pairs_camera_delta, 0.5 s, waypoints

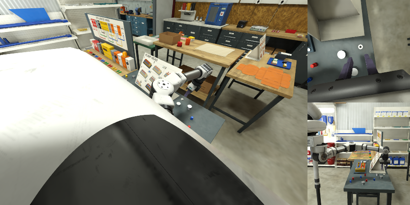R 260 -67 790, -20 54 82, 69 -52 51, 34. Base. Head 48 46. Camera 611, 0 -70 -72

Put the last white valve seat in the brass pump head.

position x=-21 y=+11 z=+58 rotation rx=+0.5 ry=+3.1 rz=+3.2 | base forward=+0 left=+0 turn_left=+0.0
